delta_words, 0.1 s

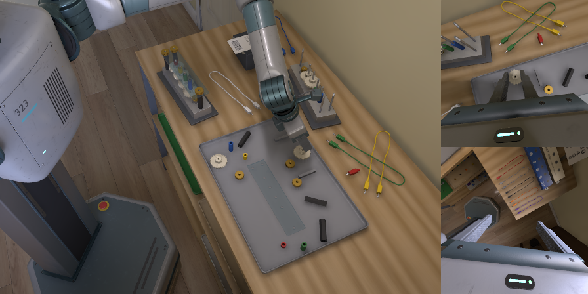R -312 562 38, 0 100 0, -26 0 -97, 128. L 227 947 717, 41 91 10, 25 0 -97, 32. Base. Camera 1789, -2 80 59, 100 2 0

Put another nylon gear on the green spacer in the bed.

R right 0 tipaway 0 L right 1 down 8 B500500500
